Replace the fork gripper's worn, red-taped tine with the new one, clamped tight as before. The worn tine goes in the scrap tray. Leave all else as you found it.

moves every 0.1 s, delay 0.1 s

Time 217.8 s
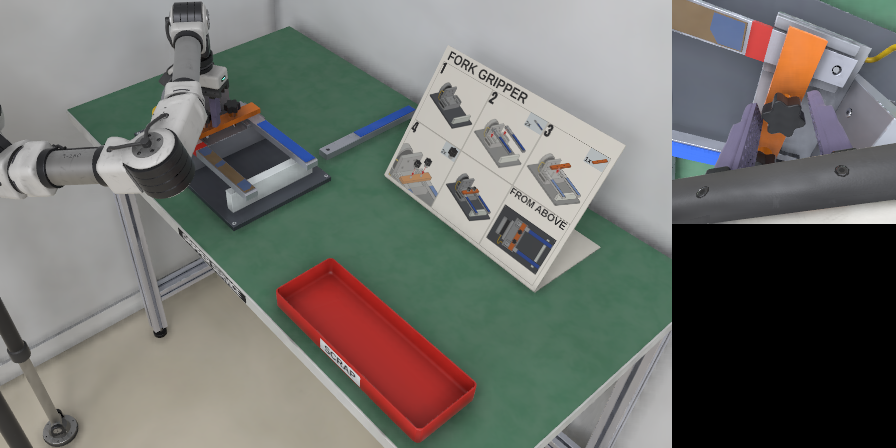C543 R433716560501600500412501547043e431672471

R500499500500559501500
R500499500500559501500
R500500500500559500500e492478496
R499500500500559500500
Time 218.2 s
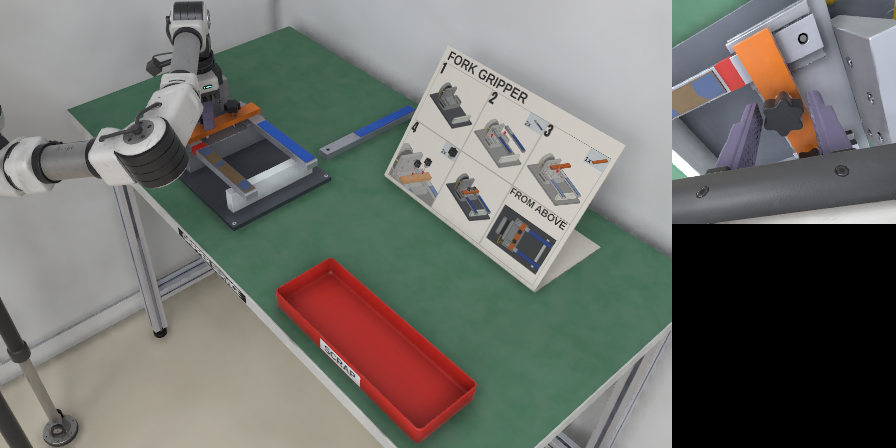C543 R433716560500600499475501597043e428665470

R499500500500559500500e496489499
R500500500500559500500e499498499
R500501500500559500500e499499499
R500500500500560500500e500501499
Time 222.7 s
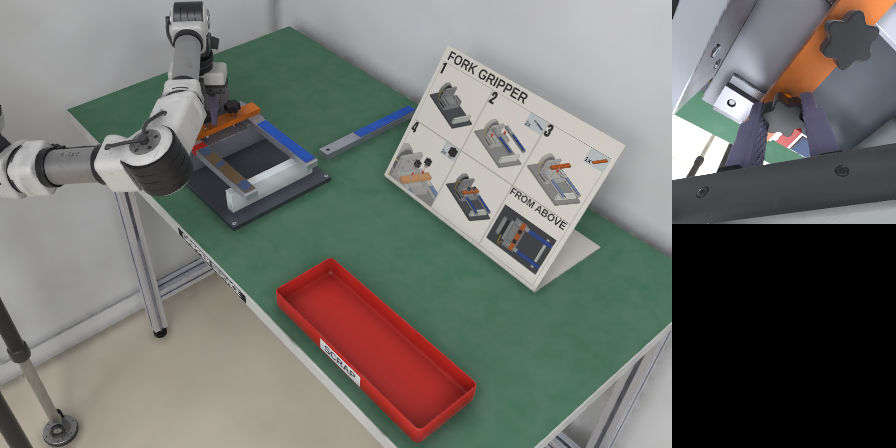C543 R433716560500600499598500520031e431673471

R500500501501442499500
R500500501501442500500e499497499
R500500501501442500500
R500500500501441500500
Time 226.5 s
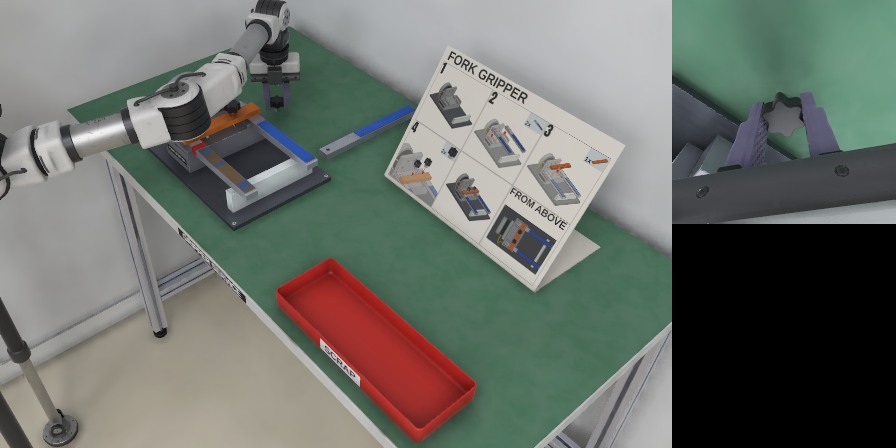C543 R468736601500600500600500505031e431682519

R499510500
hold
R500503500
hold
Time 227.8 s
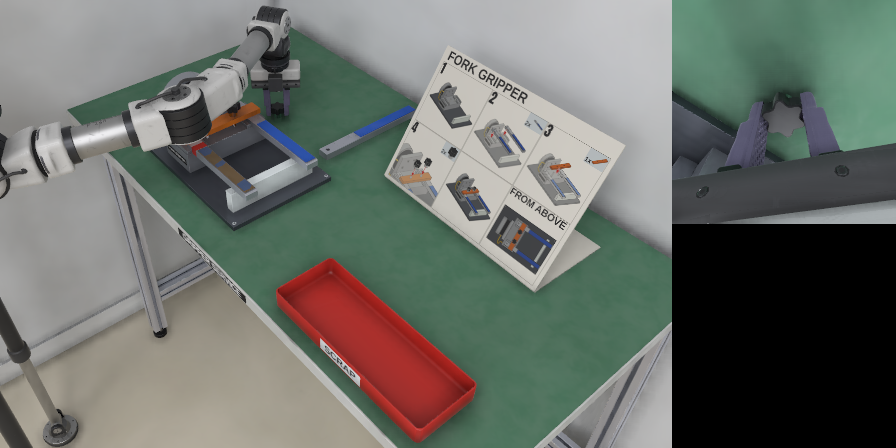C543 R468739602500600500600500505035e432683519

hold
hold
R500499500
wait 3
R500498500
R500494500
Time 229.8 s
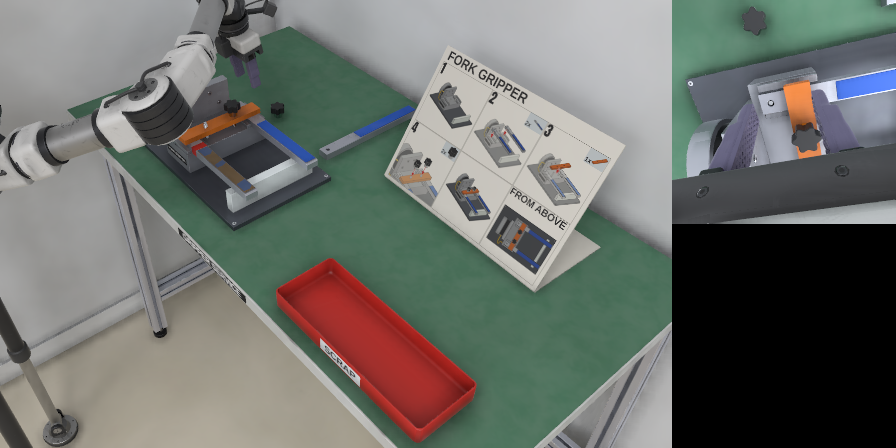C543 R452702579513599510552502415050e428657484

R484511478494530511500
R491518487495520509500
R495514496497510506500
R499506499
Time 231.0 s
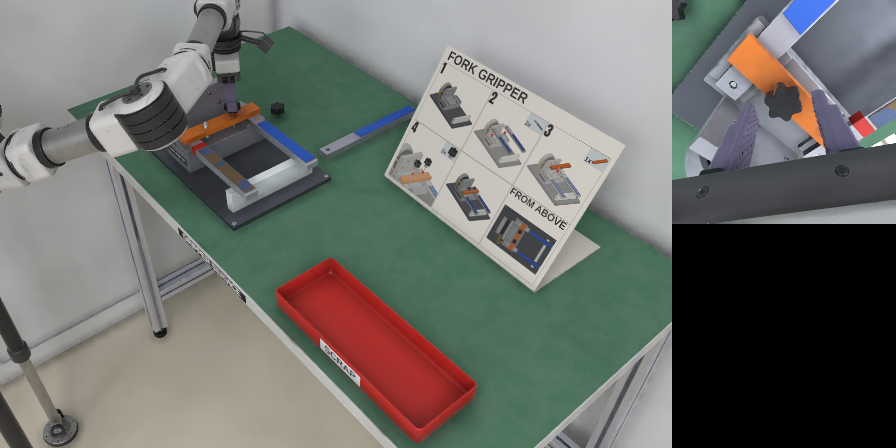C543 R446713571500600499516499401050e429660483

R500510500
hold
hold
R500500500
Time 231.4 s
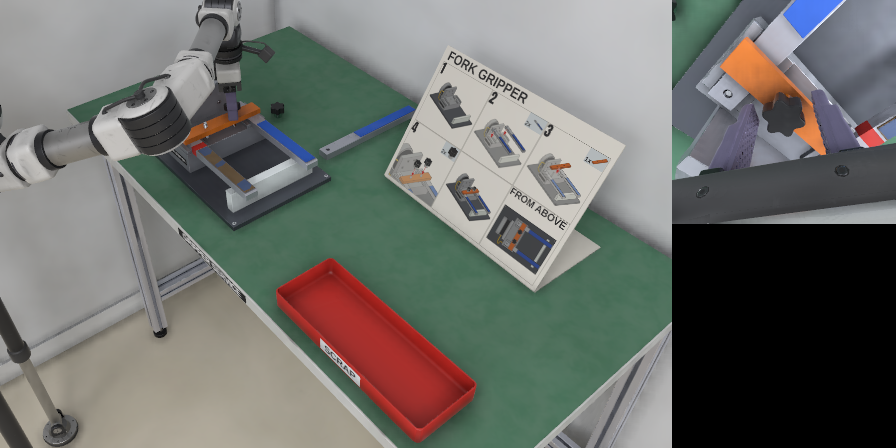C543 R446717571500600499516499401050e430661482

R500500500500500500460
R500500500500500500460
R500500500500500500460
hold
R500500500500500500460
hold
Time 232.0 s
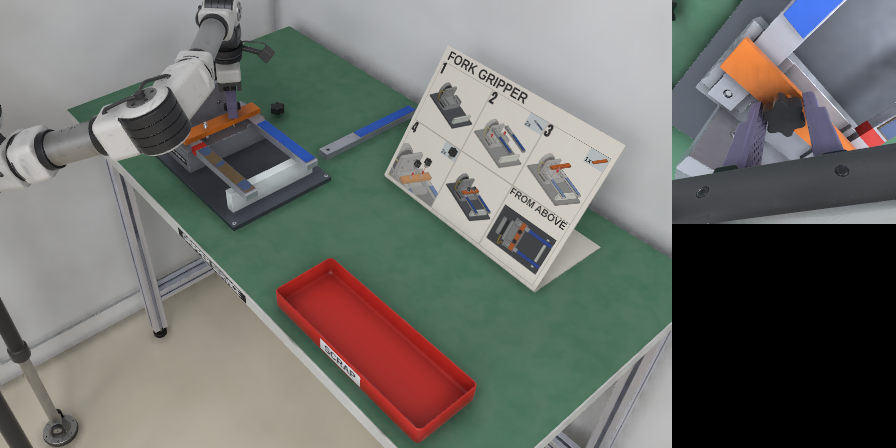C543 R446717571500600499516499401031e430661482

hold
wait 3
R500500500500477500500
R500500500501454500500
R500500500501443500500
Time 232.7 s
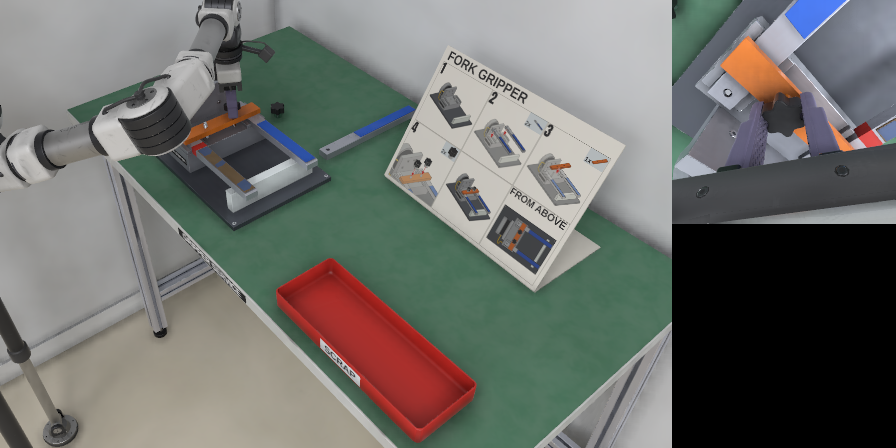C543 R446717571500600499535499406031e430663482

R500500500501443500500
R500500500501442500500
R500500500501442500500
R500500500501442500500
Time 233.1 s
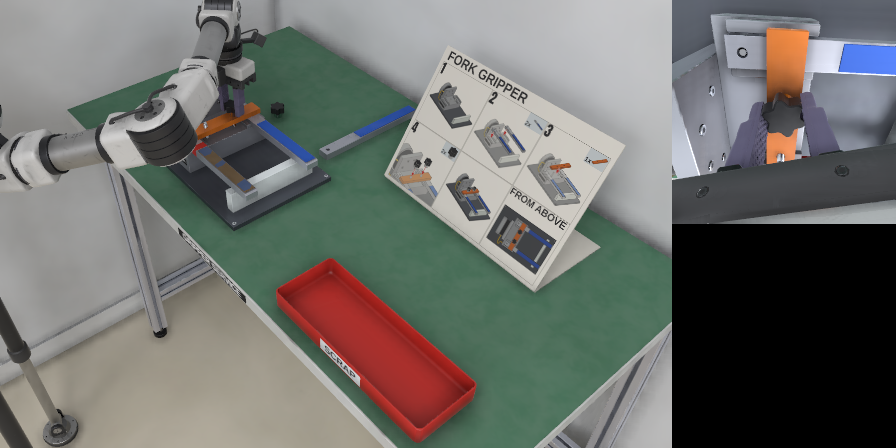C543 R446717571500600499592499461031e432669483

R500500500501442500500
R500500500501442501500
R500500500501442501500
R500500500501441501500e501505500
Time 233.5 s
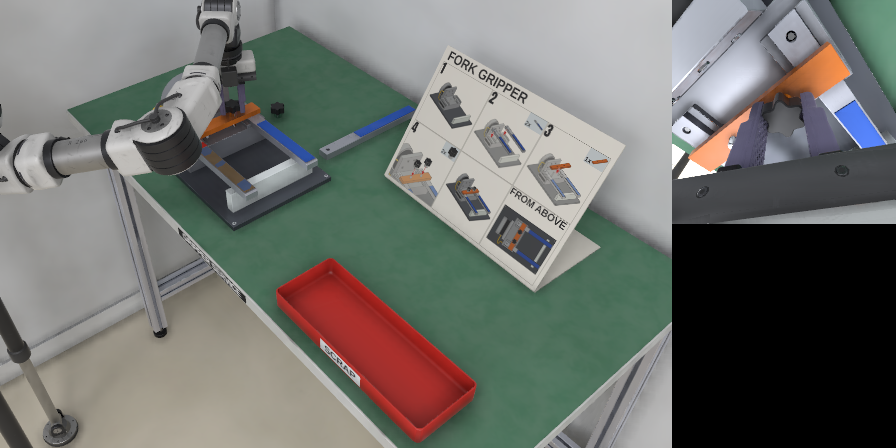C543 R446717571501600499591500541031e433673483

R500500500500441501500e500500500
R500500500500442501500
R500500500500442501500
R500500500500442501500e500500500
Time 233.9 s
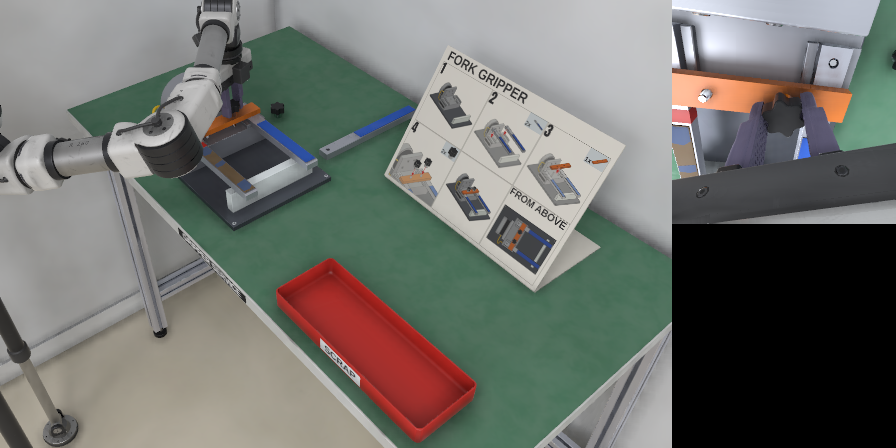C543 R446717571501600499532500595031e433674483

R500500500500442501500e498492498
R500500500500442501500
R500500500500442501500
R500500500500442501500
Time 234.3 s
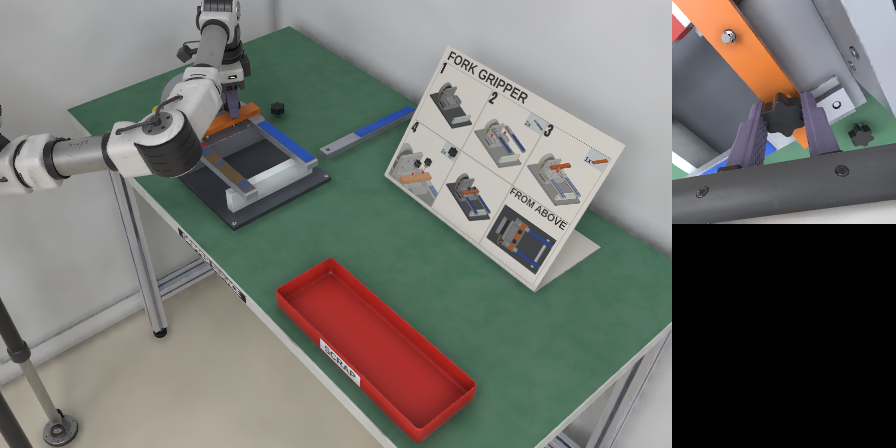C543 R446717571501600500453501588031e433674483

R500500499500446500500
R500500499500465500500
R500500499500485500500
hold
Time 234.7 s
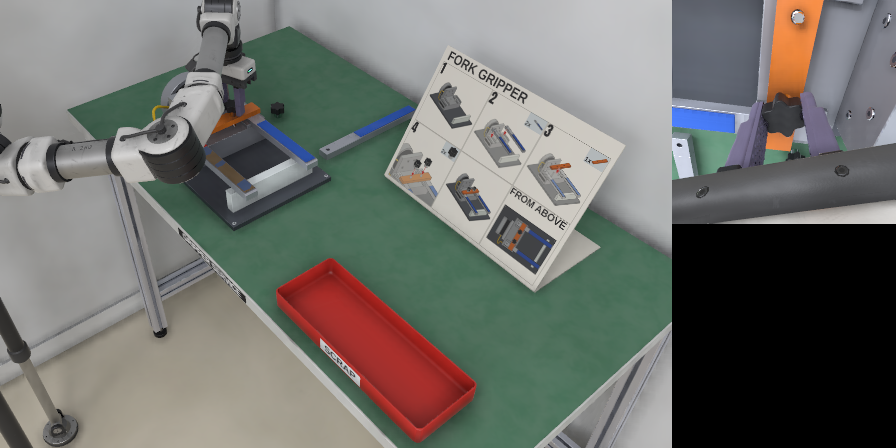C543 R446717571501600500411501546031e434676483

hold
R500500500500501500512
hold
hold
hold
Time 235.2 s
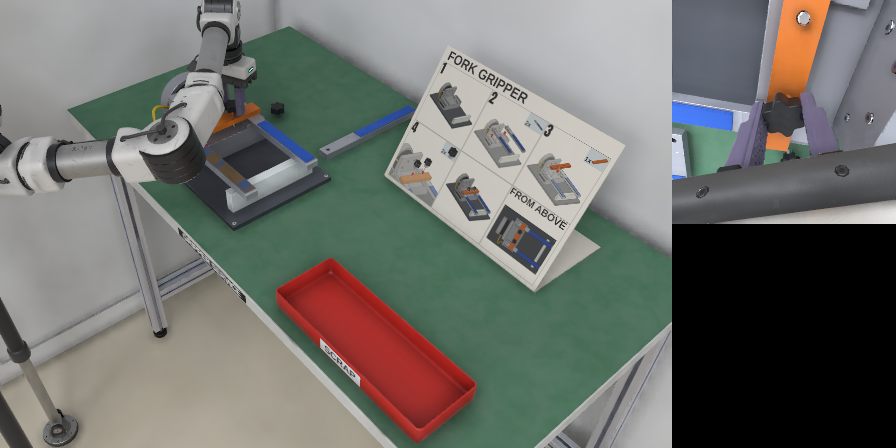C543 R446717571501600500410501544031e434677483

hold
hold
R500500500500504500500
R500500500500523500500
R500500500500544501500
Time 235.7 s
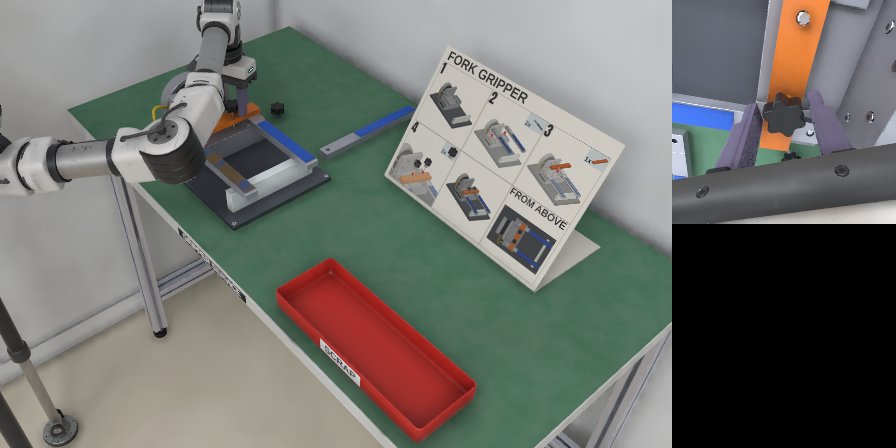C543 R446717571501600500413501549043e434676483

R500500500499556501500
R500500500499559500500
R499500500500559500500
R500500499500559500500
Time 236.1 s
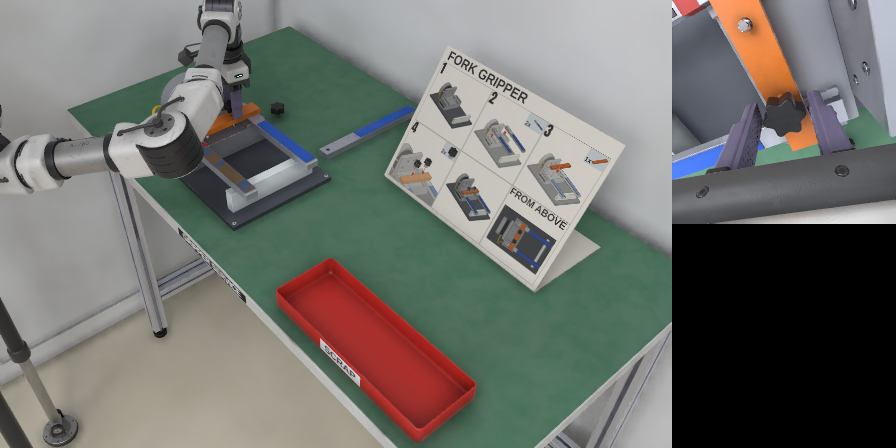C543 R446717571500600499472501596043e433672483

R500499500500559500500
R500500500500560500500
R500500500500560500500
R500500500500559500500
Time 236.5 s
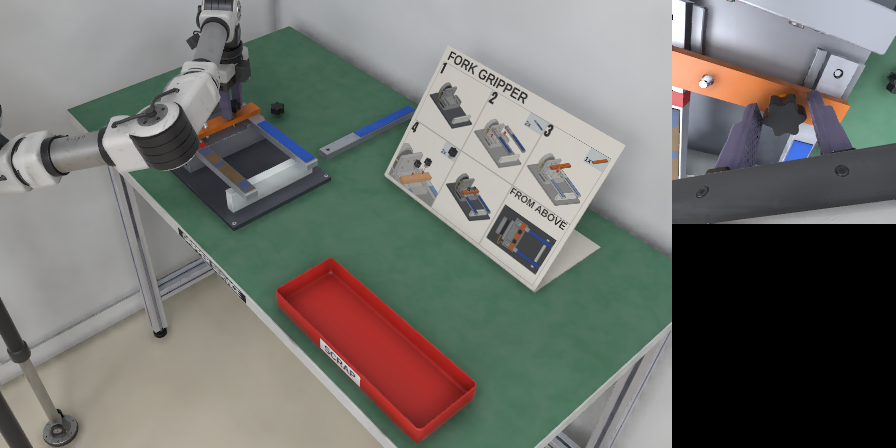C543 R446717571500600499553500585043e431667482

R500500500500559500500
R500500500500559500500
R500500500500559500500e496489500
R500499500500559500500e500500500
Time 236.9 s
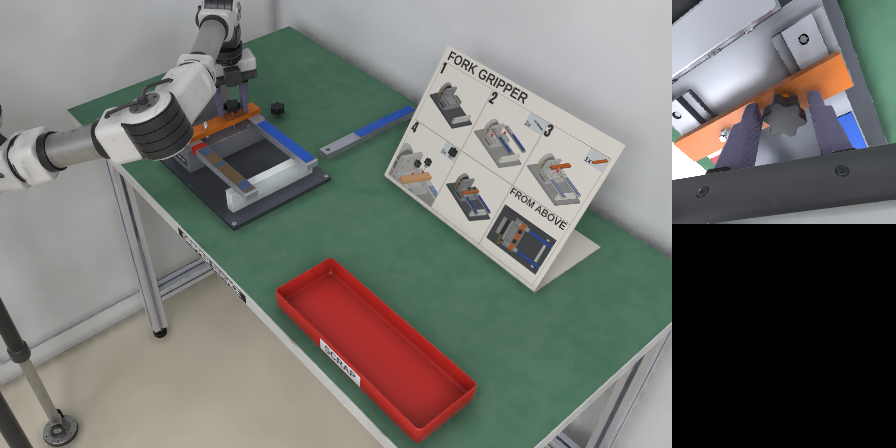C543 R446717571500600500596500528043e430663482

R500500500500559500500
R500500500500559500500e500500500
R500500500499559500500e500500501
R500500500500559500500
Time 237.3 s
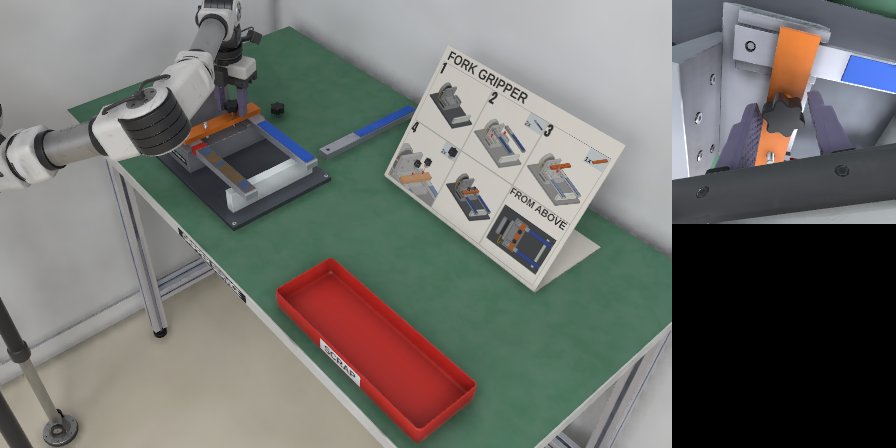C543 R446717571500600500586500448043e430661482

R500500500500559500500e501502500
R500500500500560500500e501503500
R500501500500560500500e500500501
R500500500499559500500e500500501
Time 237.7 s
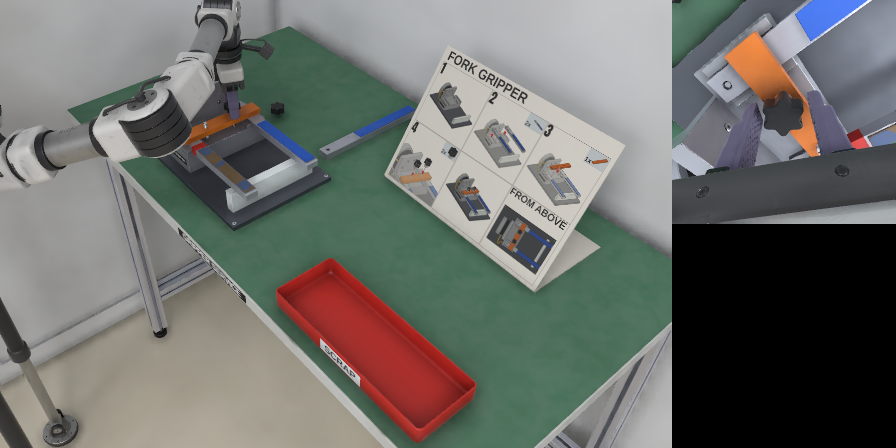C543 R446717571500600500508500400043e430661482

R500499500499559500500
R500500501500557500500e501501501
R500500500500545500500e502506499
R500500500500530500500
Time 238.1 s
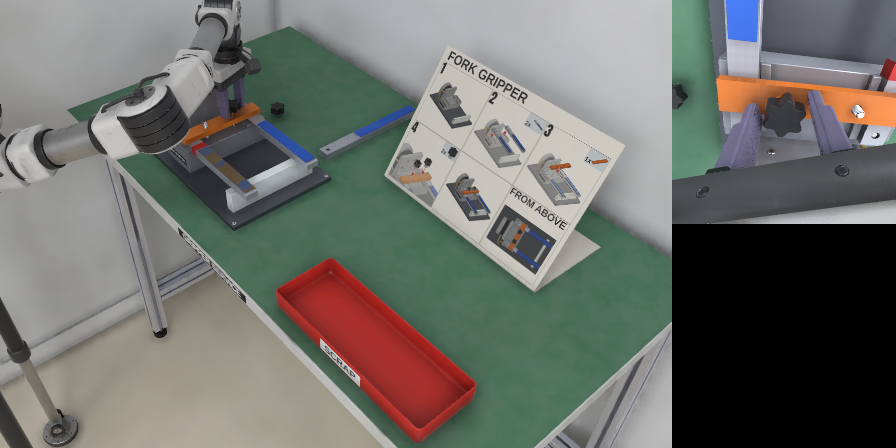C543 R446717571500600499434500425043e430662482

R500500500500519500500
R500500500500511500500
R500500500500505500500
R500500500500502500500
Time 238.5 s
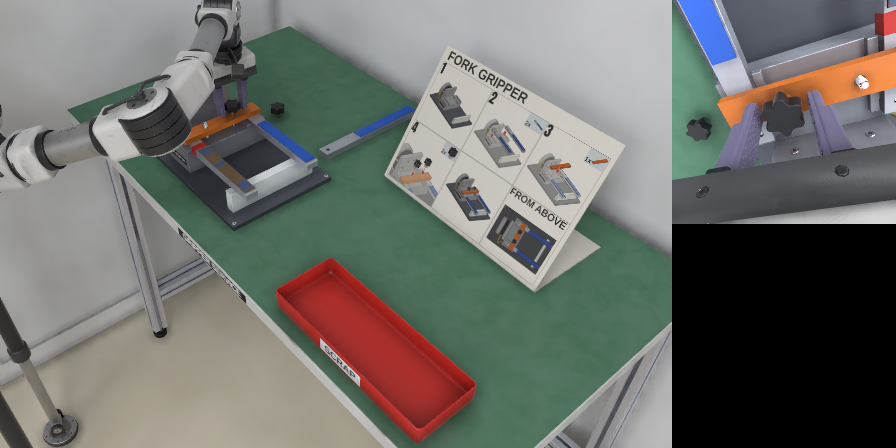C543 R446717571500600499418500443043e430661482

R500500500
R500500500500500500460
R500500500500500500460
R500500500500500500460
hold
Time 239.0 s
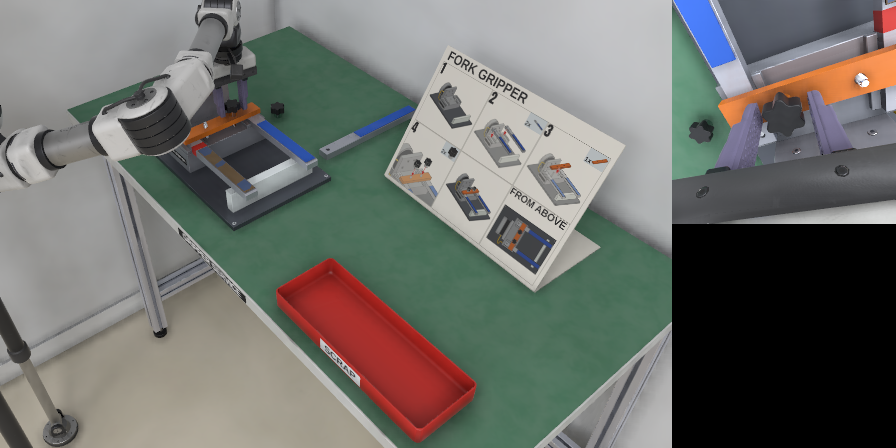C543 R446717571500600499417500445043e430661482

R500500500500500500461
hold
R500500500500496500500
R500500500500477500500
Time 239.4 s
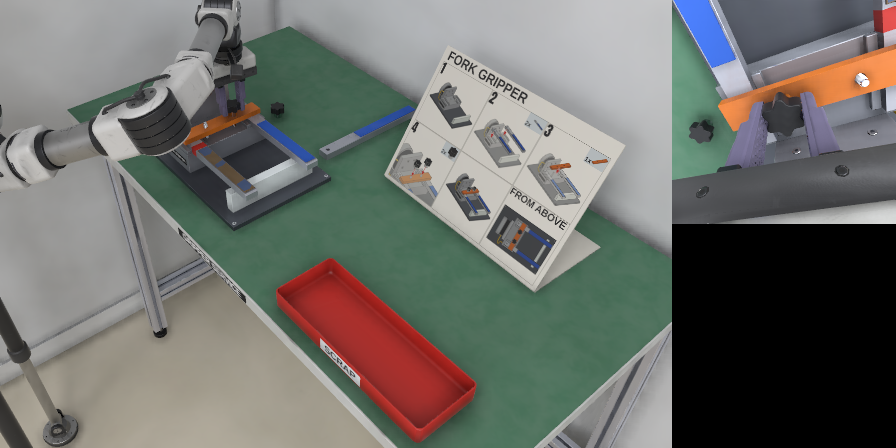C543 R446717571500600499417500444031e430661482

R500500500500456500500
R500500500500445500500e506517500
R500500500500443500500
R500500500500443500500
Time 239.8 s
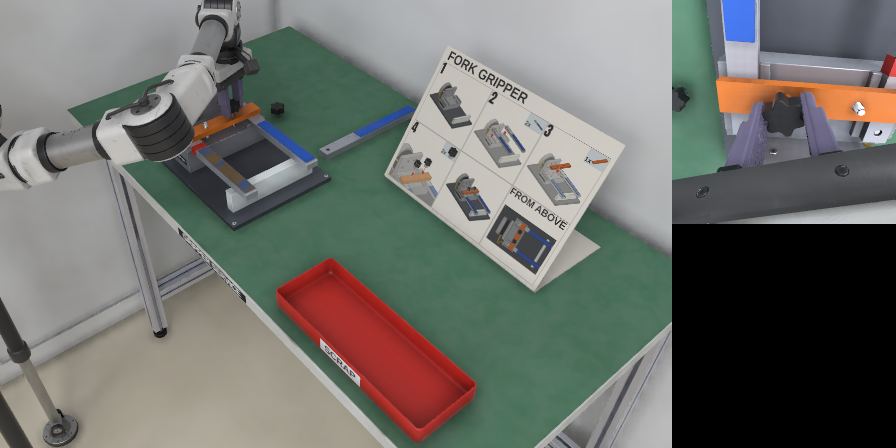C543 R446717571500600499463500407031e432667482

R500500500500442500500
R500500500500442500500
R500500500500442500500
R500500500500442500500
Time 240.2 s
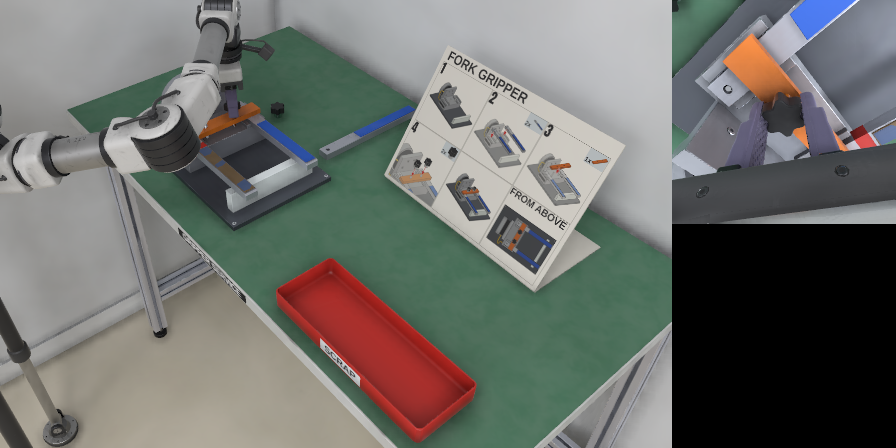C543 R446717571500600499533499406031e432670483

R500500500500442500500
R500500500500443500500e501505500
R500500500500443500500e499497499
R500500500500442500500
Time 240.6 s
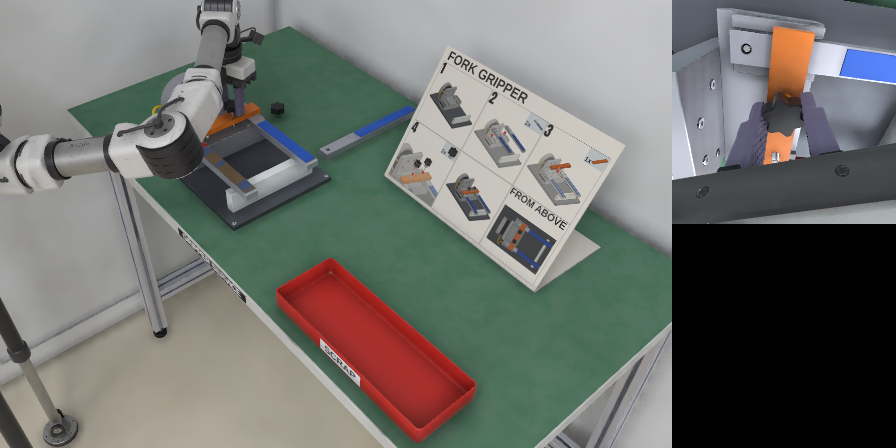C543 R446716571501600499595499468031e433673483

R500500500500442500500
R500500500500442501500e500501500
R500500500500442501500e499496499
R500500500500443500500
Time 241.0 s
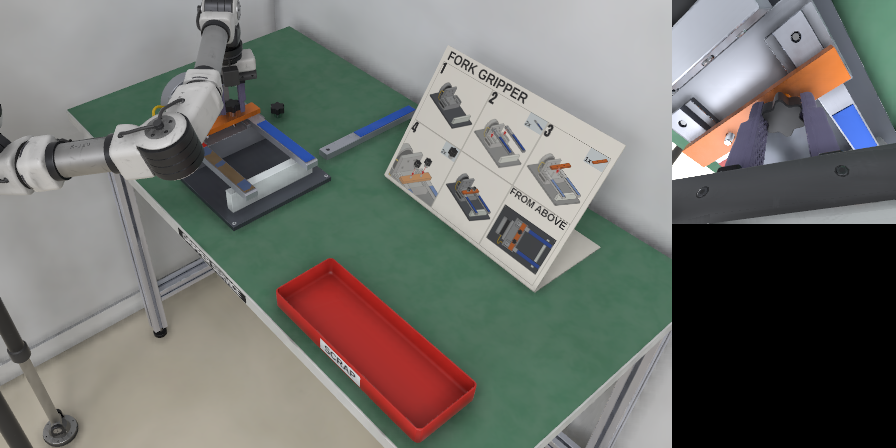C543 R446716571501600499588500547031e433673483

R500500500500443500500
R500500500500442501500e500500500
R500500500500442500500e498492499
R500500500500442500500
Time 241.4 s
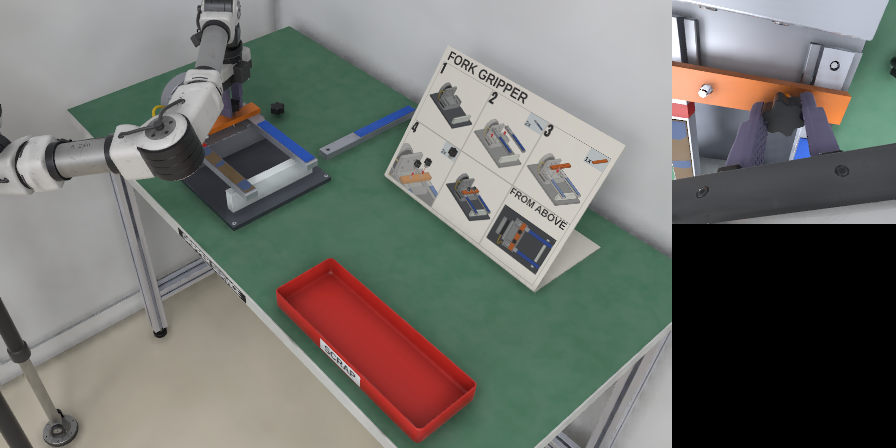C543 R446716571501600500526500596031e433673483

R500500500500442500500
R500500500500442500500e500500500
R500500500500443500500e499495499
R500500500500443500500
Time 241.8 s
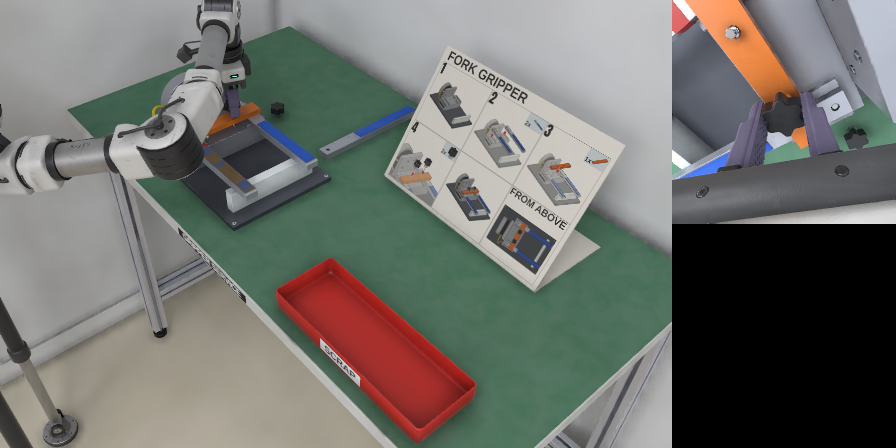C543 R446716571501600500448501585031e433673483

R500500499500446500500
R500500499500465500500
R500500499500486500500
hold
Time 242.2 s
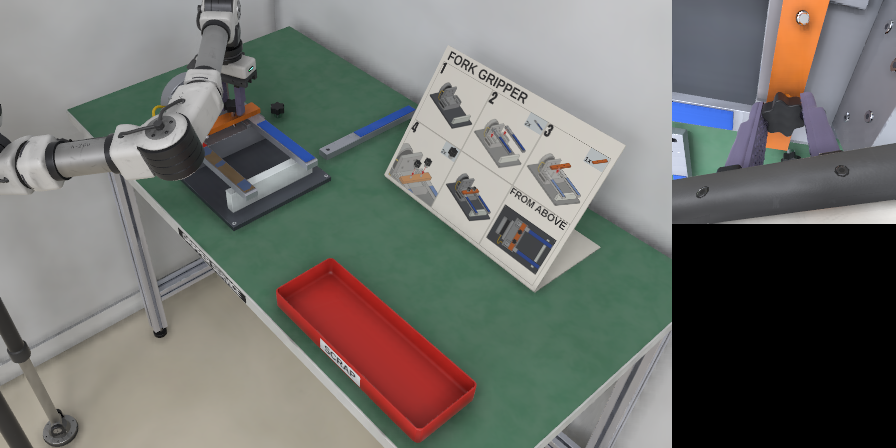C543 R446716571500600500408501540031e434675483

hold
R500500499500500500512
hold
hold
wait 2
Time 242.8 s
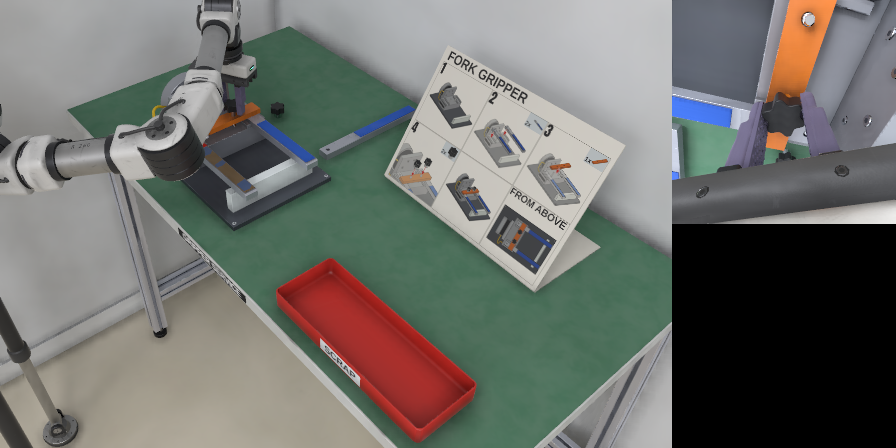C543 R446716571500600499408501539042e434675483

hold
R500500501500504500500
R500500501500523500500
R500500500500545500500
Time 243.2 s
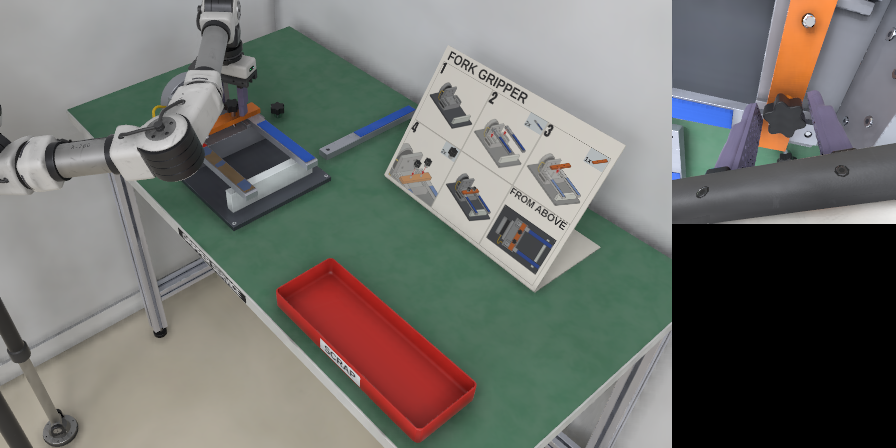C543 R446716571500600500410501544043e433674483

R500500500500557500500
R500500500500559500500
R500500500500559500500
R500500500500559501500
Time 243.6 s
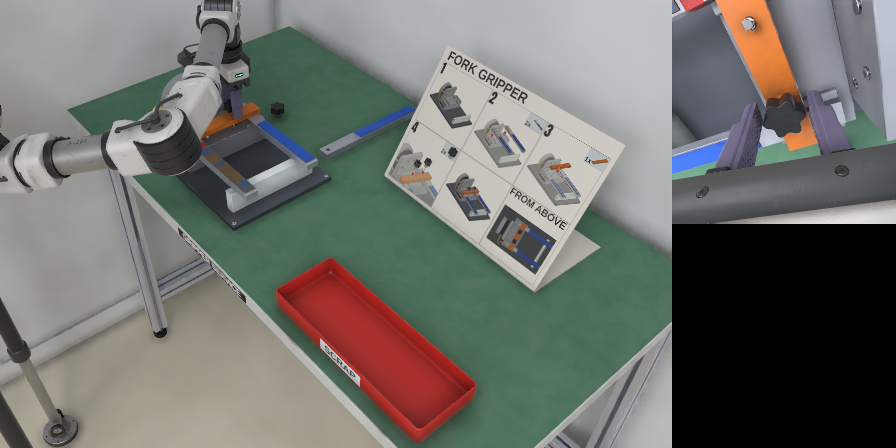C543 R446716571501600499457501590043e433671483

R500500500500559501500
R500500500500559500500
R500500500500559500500
R500500500500560500500e494483499
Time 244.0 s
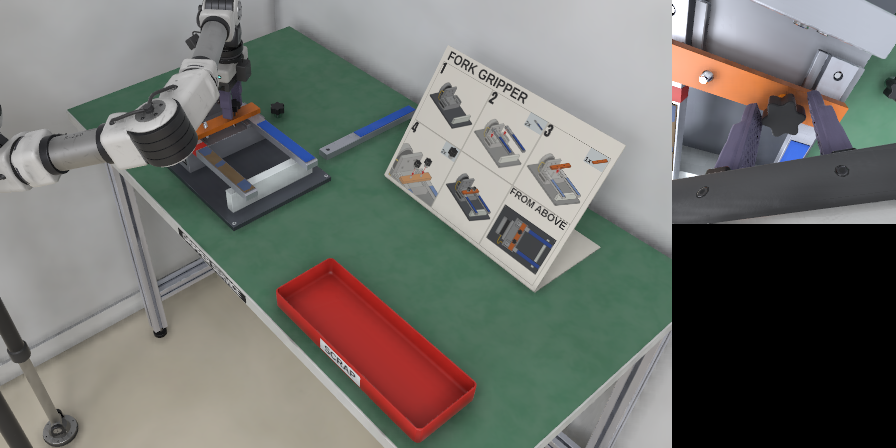C543 R446716571500600499548500588043e431665482

R500499500500560500500e496489500
R500500500500559500500e499498500
R500500500500559500500
R500500500500559500500e500499500
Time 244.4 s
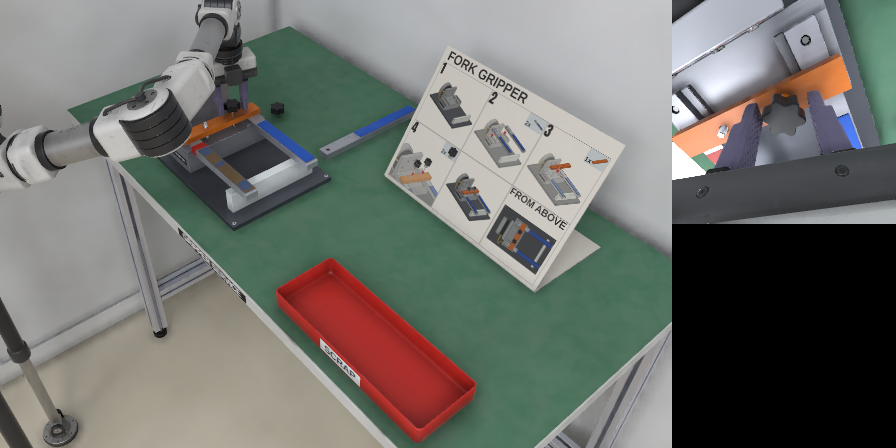C543 R446716571500600500597500523043e430662482

R499499500500559500500e501502500
R500501500500559500500e500500500
R500501500499559500500e501503500
R500500500499559500500
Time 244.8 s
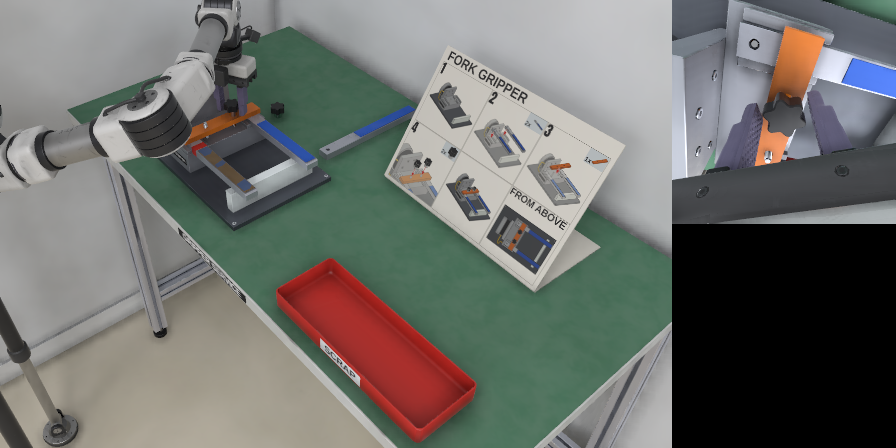C543 R446716571500600500588500452043e430662482

R500500500500559500500e499497500
R500499500500559500500e500500499
R500500500500559500500
R500500500500560500500e502506500
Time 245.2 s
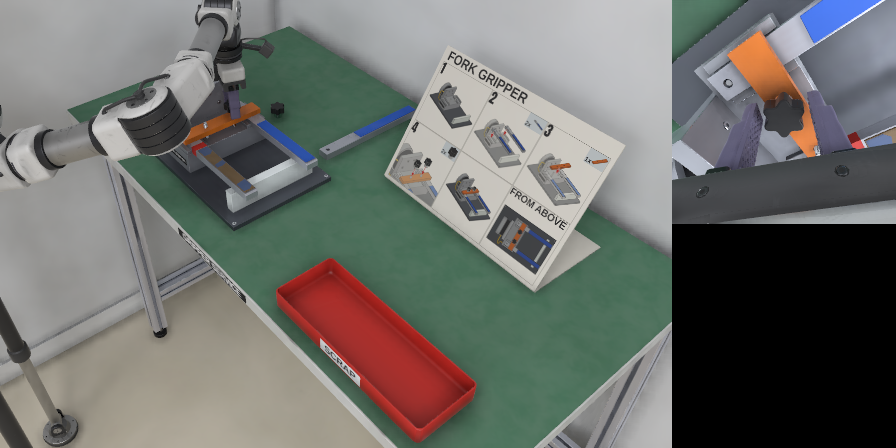C543 R446716571500600500514500401043e430661482

R500500500500560500500
R500500500500557500500
R500499500499545500500e498495501
R500500500499531500500e503508501
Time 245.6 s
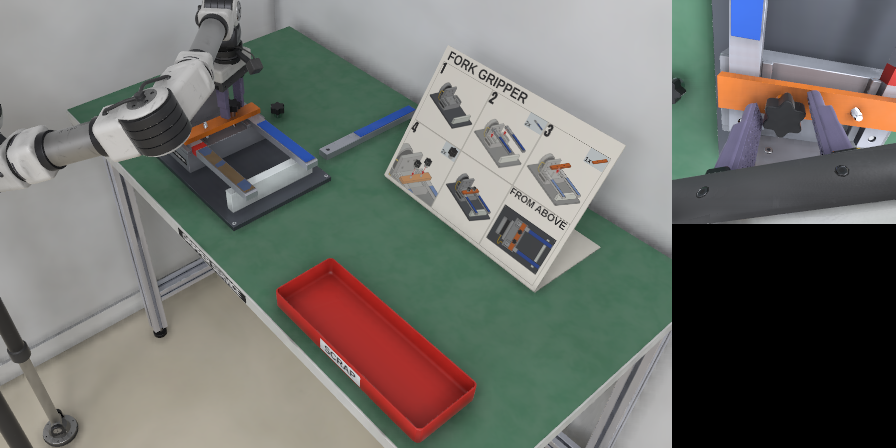C543 R446716571501600500437500422043e429660482

R500501500500518500500
R501501500500511500500
R500499500500505500500
hold
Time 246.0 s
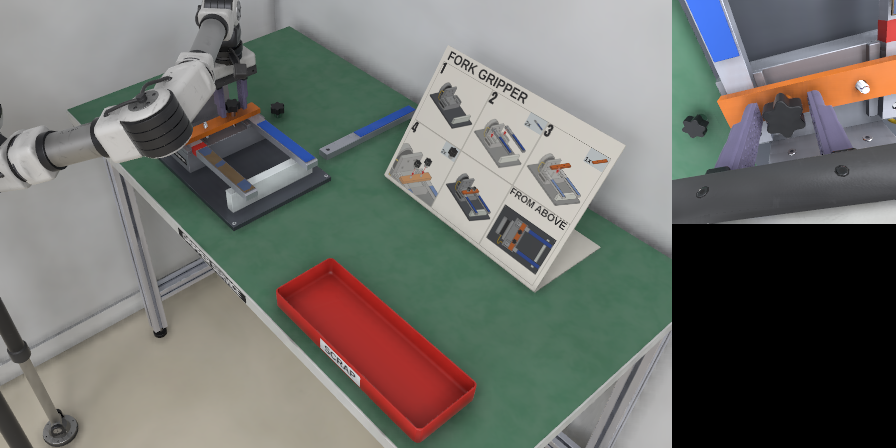C543 R446716571500600499420500440043e430662482

hold
R500501500500500500460
R500500500500500500460
R500500500500500500460
hold
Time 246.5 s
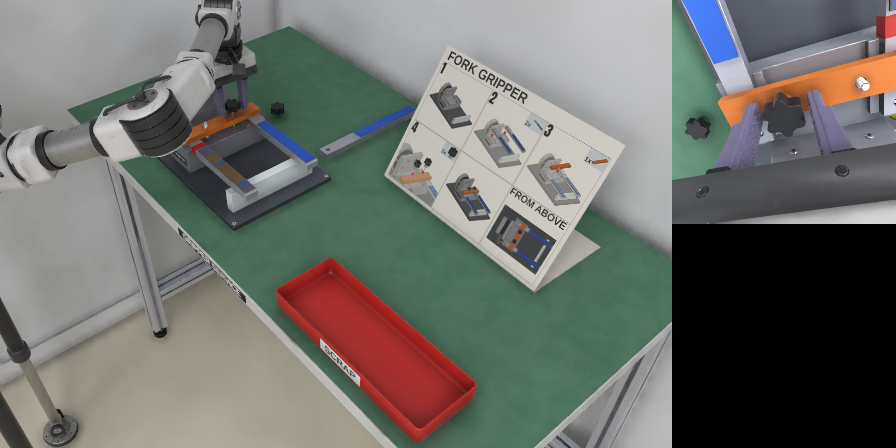C543 R446716571500600499420500440039e430662482

R500500500500500500461
R500500500
R500500500500496500500
R500500500500478500500e503509499
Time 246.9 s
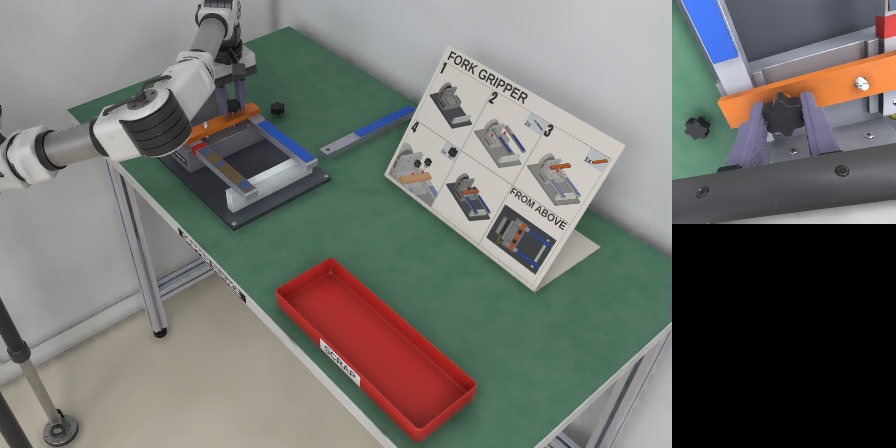C543 R446716571500600499421500439031e430662482

R500500500500457500500
R500500500500445500500
R500500500501443500500
R500500500501443500500
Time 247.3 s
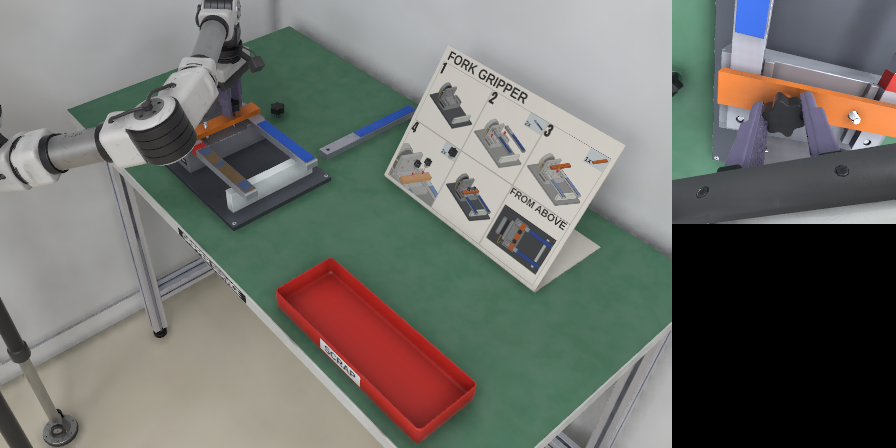C543 R446716571500600499477499403031e432667482

R500500500500443500500
R500500500500443500500
R500500500501443500500
R500500500500443501500
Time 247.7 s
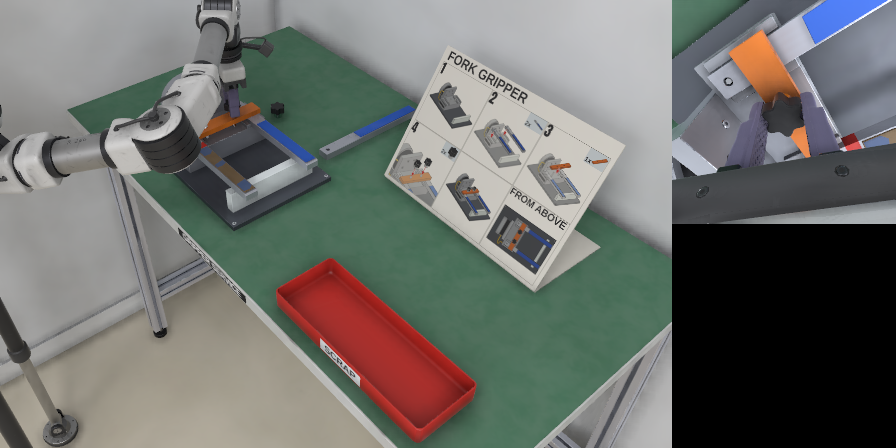C543 R446716571501600499554499416031e433672483

R500500500500443501500e501504501
R500500500500443501500e500500500
R500500500500443501500
R500500500500443501500
